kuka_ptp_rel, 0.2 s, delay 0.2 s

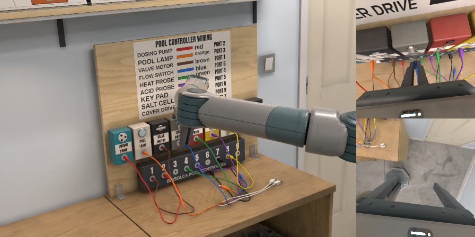R joints -9 135 43 93 -41 108 -147, 424 -378 560, 0 0 -100, 0 -100 0, 128. L joints 100 40 -100 81 82 -70 44, 795 302 181, 38 1 -92, 1 -100 0, 11. Torso joints 666. Base. Camera -643 1184 783, 82 -49 -29, -53 -85 -5

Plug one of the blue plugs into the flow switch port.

L: PTP_REL {A1 0.01, A2 0.04, A3 0.01, A4 0.07, A5 -0.01, A6 -0.01, A7 0.03}
L: GRIP(0.4)
